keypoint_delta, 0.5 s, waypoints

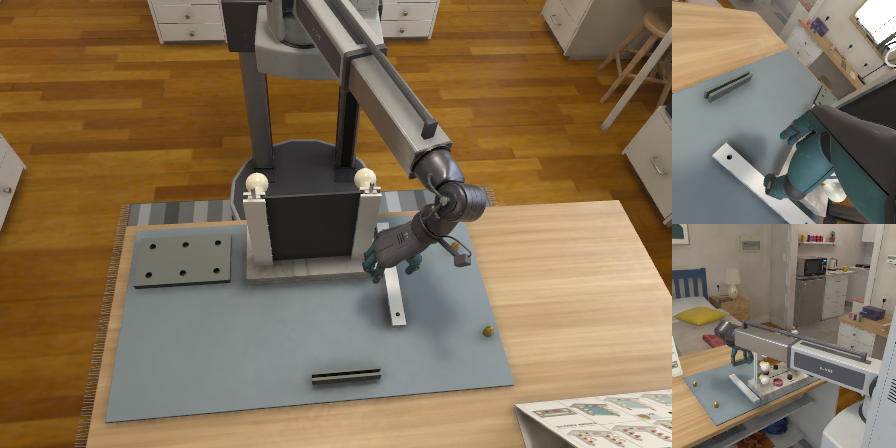R 158 845 452, 8 100 4, -98 9 -20, 56, tips 15 12 122, 21 83 123, 4 84 123, -13 84 120, -27 83 106. Base. Camera 973, 4 83 56, 100 -5 0

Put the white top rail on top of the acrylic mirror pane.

R527560506486508481474495498t500500500i500502499m500500500r500500500l500502500 B500500500
